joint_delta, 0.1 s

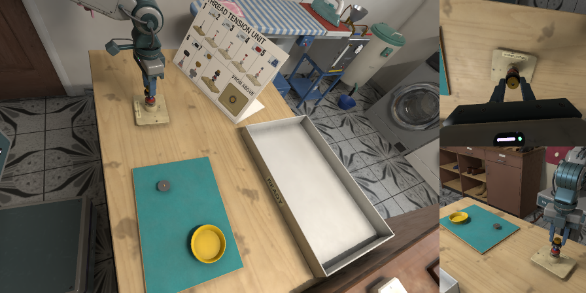R joints -50 42 -37 81 26 66 171, 583 269 112, 0 0 -100, -32 95 0, 31. Torso joints 436. Camera 562 -274 598, 32 50 -81, 94 -24 23

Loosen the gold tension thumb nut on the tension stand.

R500500500499500500500482
